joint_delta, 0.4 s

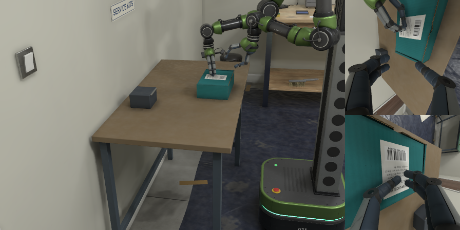R joints -14 23 57 4 -86 -89, 532 -4 901, -23 66 -72, -8 72 69, 6, tips 0 -11 145, 12 11 146, -12 12 146. L joints -29 -18 120 -2 -98 26, 421 86 1002, 71 -3 -70, -70 3 -71, 54, tips 0 36 146, 12 -35 147, -12 -35 147. Torso joints 797. Base. Camera 270 1985 1596, 22 -88 -43, -97 -22 -4

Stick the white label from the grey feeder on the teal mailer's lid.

R488432601500467514512t500488503i500500500m500500500 L500498502500500500501t500501500i500499500m500500500 B500500500
